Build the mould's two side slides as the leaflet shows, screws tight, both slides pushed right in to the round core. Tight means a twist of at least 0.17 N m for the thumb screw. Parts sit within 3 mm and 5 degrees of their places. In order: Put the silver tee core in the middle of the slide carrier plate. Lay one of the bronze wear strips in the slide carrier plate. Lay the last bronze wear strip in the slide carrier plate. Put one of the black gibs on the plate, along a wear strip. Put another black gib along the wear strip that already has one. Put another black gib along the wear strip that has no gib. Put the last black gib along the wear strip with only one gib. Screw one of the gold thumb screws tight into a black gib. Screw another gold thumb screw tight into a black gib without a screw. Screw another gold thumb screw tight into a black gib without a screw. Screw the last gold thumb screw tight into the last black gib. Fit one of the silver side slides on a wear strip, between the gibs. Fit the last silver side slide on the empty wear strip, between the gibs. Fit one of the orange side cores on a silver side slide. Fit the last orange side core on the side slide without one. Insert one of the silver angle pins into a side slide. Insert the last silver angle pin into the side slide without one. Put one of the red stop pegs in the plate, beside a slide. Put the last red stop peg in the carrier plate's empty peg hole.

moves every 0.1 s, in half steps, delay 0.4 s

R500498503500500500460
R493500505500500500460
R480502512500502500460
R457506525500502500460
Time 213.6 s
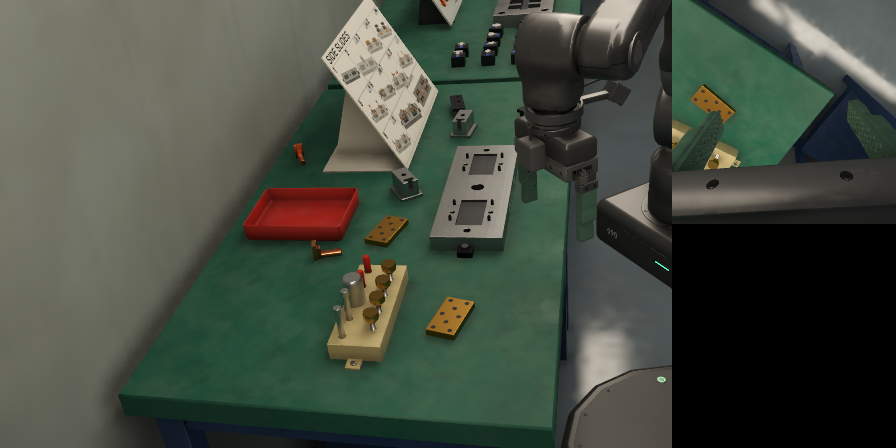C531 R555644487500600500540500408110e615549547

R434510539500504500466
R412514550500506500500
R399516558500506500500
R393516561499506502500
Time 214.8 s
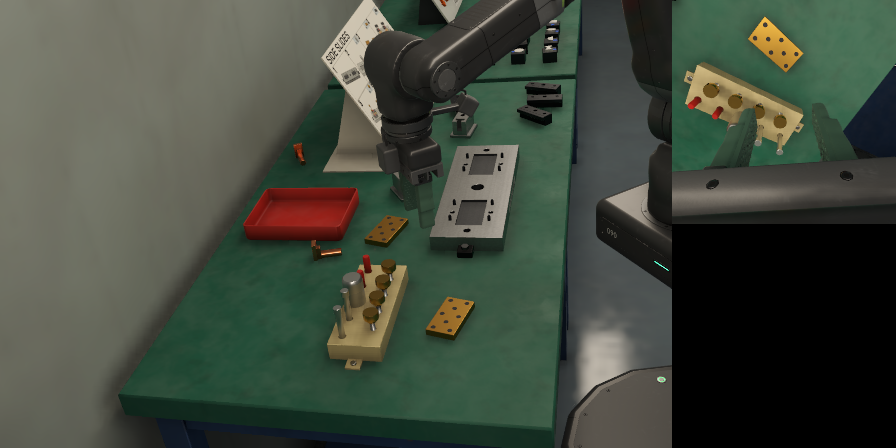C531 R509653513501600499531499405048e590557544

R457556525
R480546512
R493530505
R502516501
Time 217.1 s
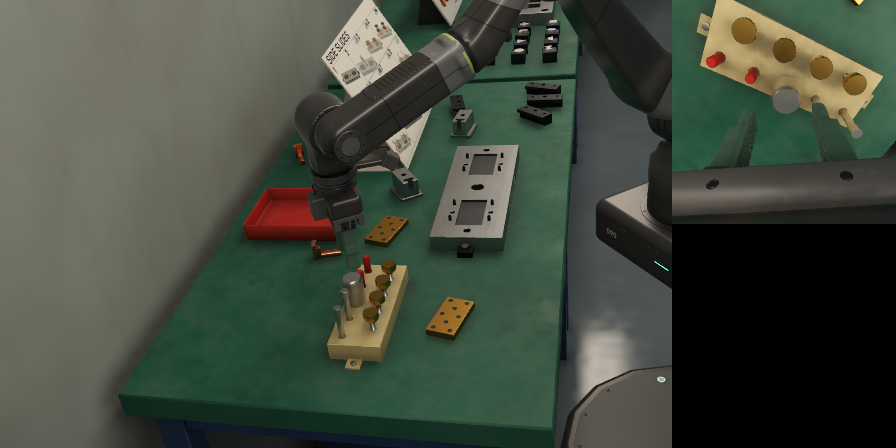C531 R482677527500600500527500404048e563574543

R502522501
R502522501
R502520501
R502516501
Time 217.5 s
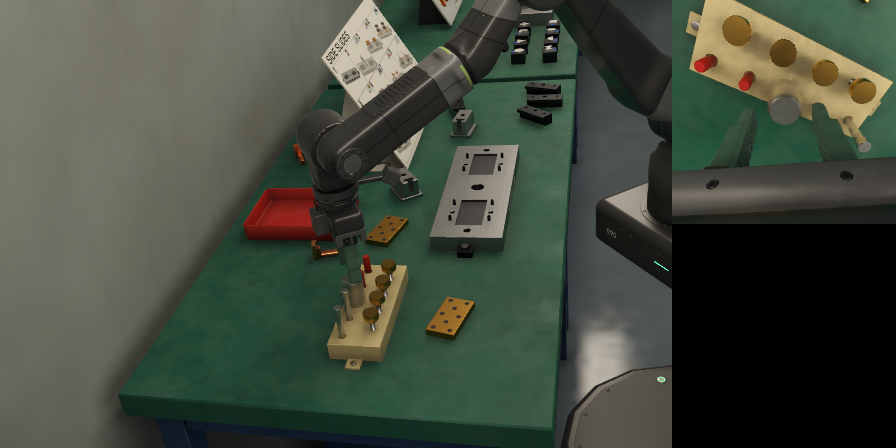C531 R482683527500600500527500404048e561577541

R503510500
R503506500
R503504500
R502502501
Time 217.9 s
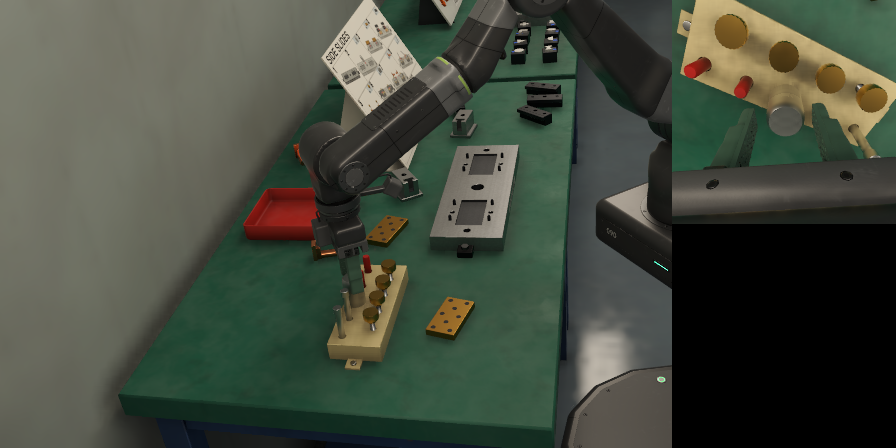C531 R482688527500600500527500404048e559579541

hold
R502498501502500501460
R502498501502500501460
R503498500500500500460
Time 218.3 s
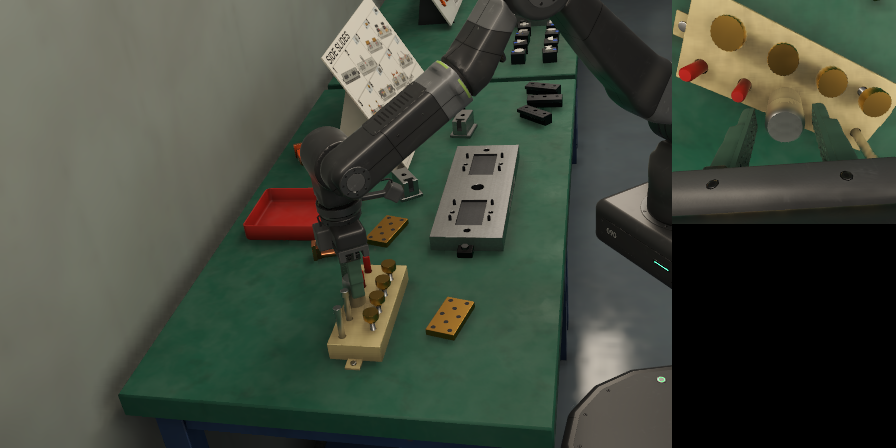C531 R482690527500600500527500404048e558579540

hold
R500500500500500500464
hold
hold
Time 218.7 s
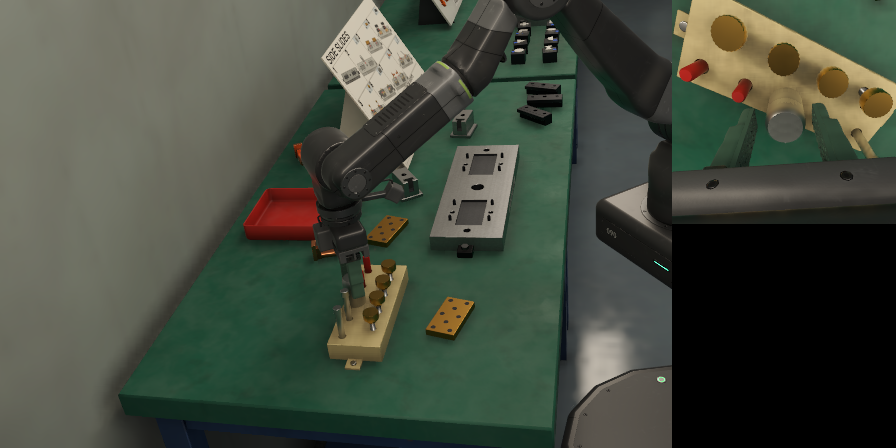C531 R482690527500600501527501404046e558579540

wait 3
R502490501
R502480501
R502468501
R503464502
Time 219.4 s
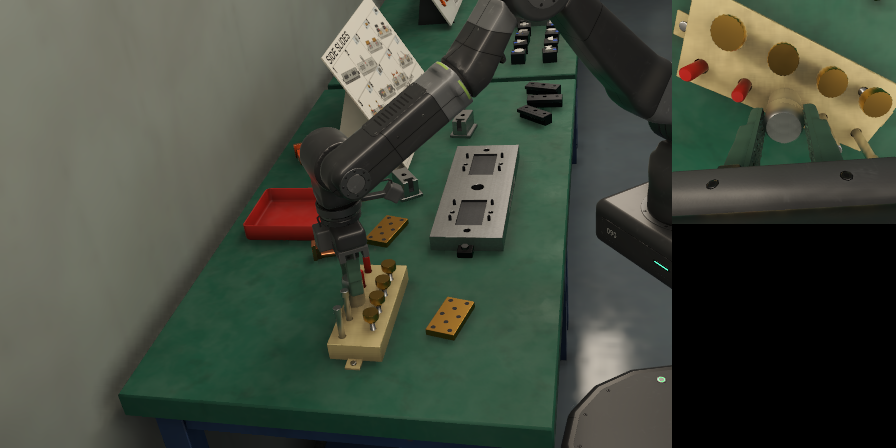C531 R482690527500600501527501404033e558580540

R506454505
R510446513
R524442534
R541444555
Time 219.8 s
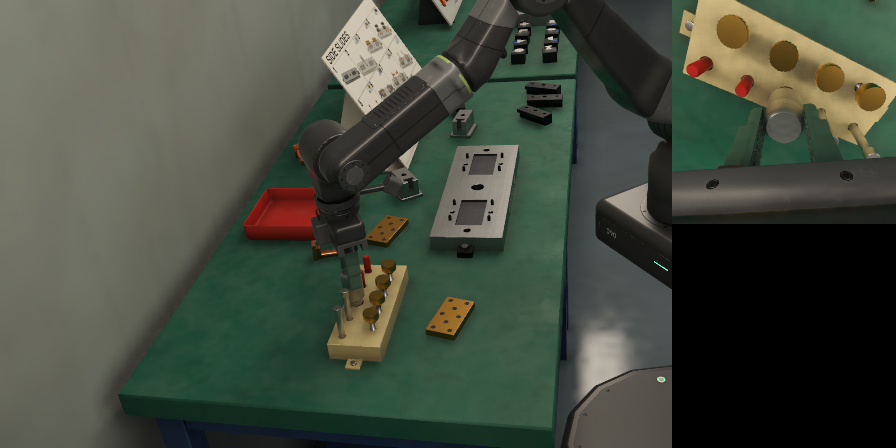C531 R482686527500600501527501404033e559578541

R556450574
R566460588
R571472597
R573480598
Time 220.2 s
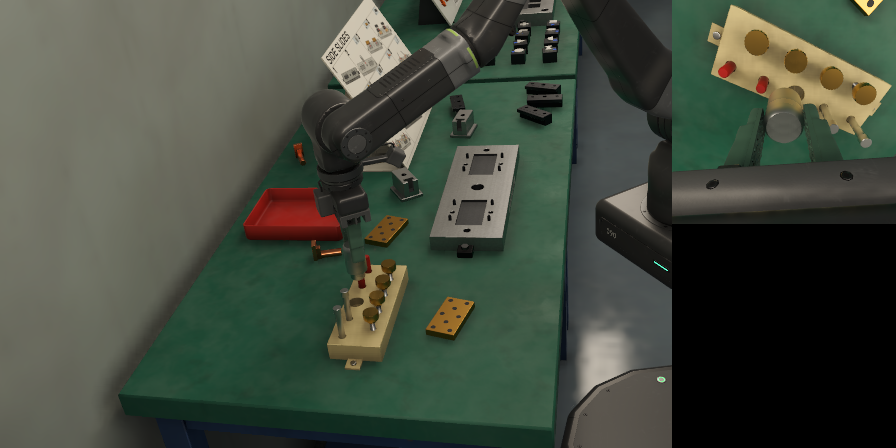C531 R486675532500600501527500404033e565572544

R573486598
R571490597
R571494597
R573498598
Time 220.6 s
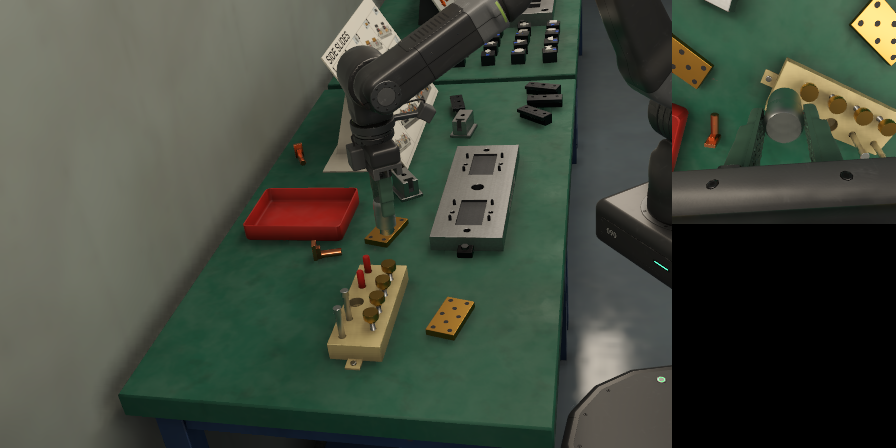C531 R500668551500600500527500404033e577561555

R573500598
R573502598
R573508598
R571514597
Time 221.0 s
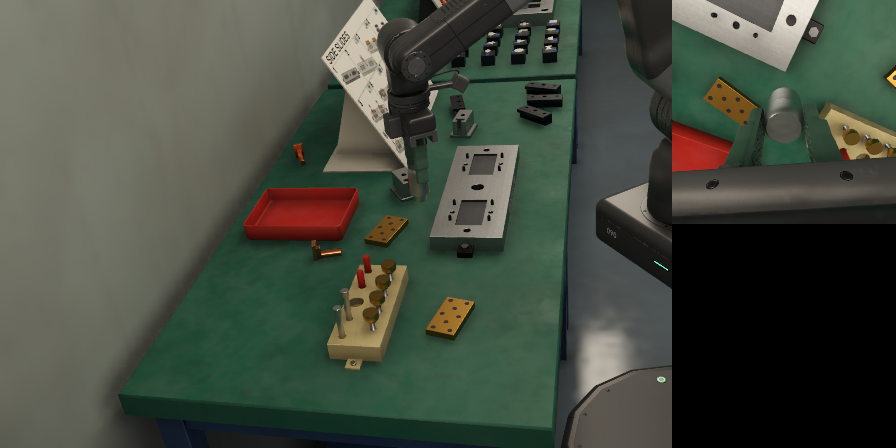C531 R516667572500600500527500404033e590554564

R565524589
R558532579501502498500
R542540553
R525542530
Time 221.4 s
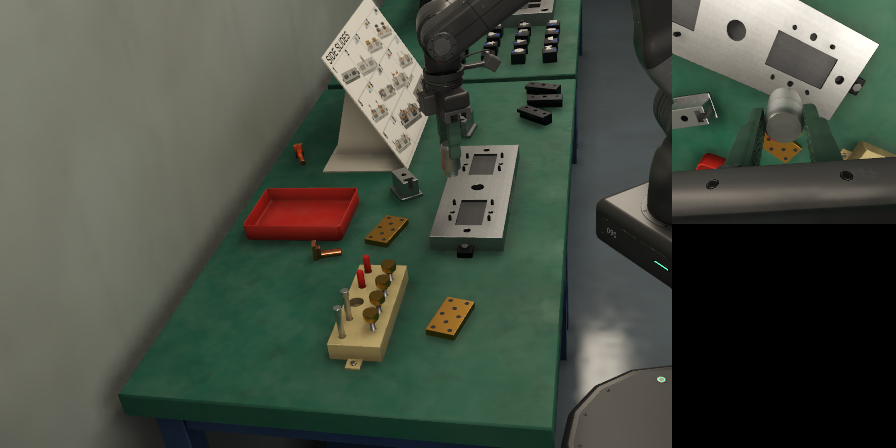C531 R532668594500600500527500404033e599551571

R510534513
R502522504
R501510498
hold
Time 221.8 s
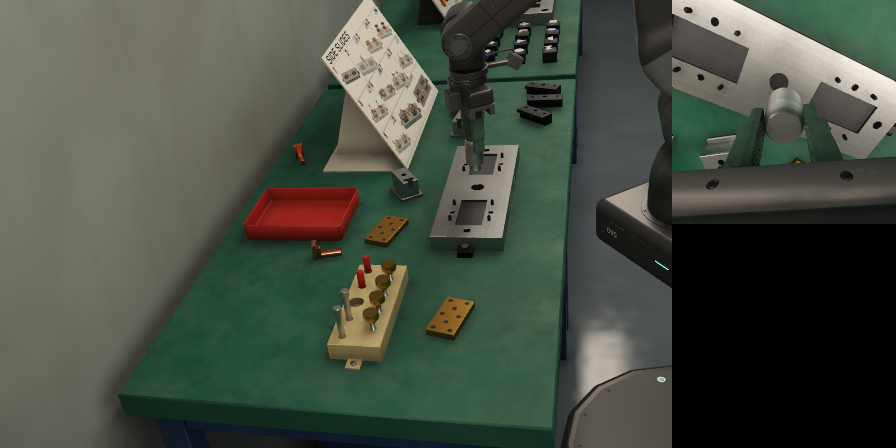C531 R543676608500600500526500403033e600551577

hold
hold
R499504502499498502500
R496512502
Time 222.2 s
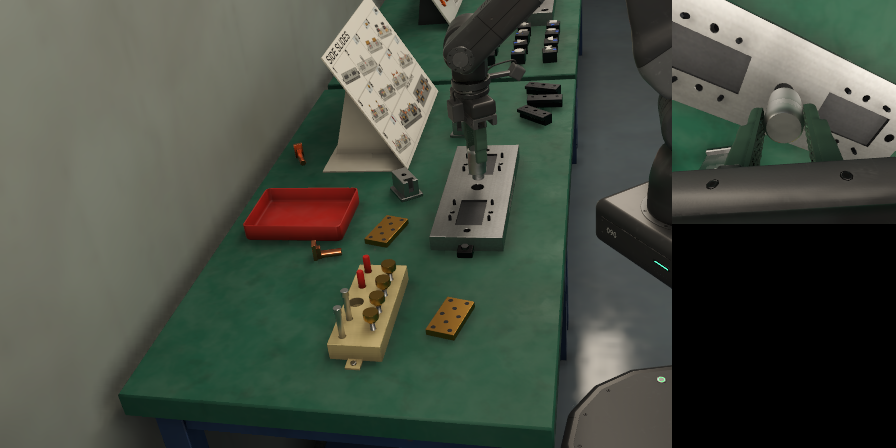C531 R543681609501600501526500403033e596552579

R497514500
R500510497
R501508498
R501508498
R503508500
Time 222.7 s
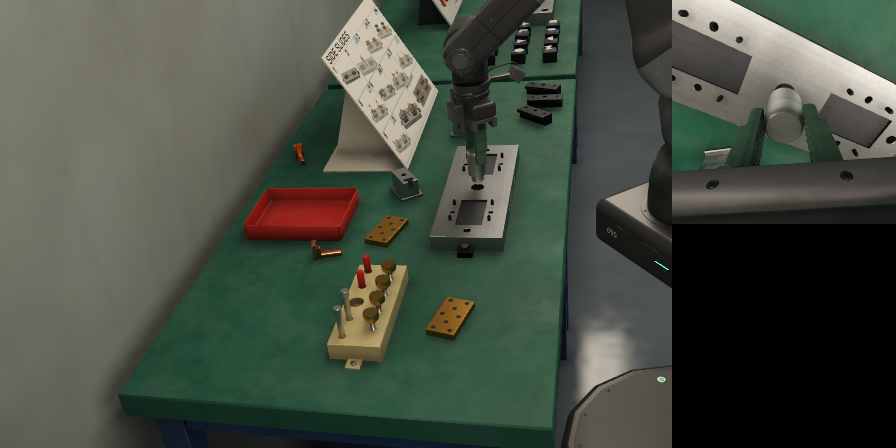C531 R543683610500600500527500404033e594553579

R503506500
R501504498
R501502498
hold
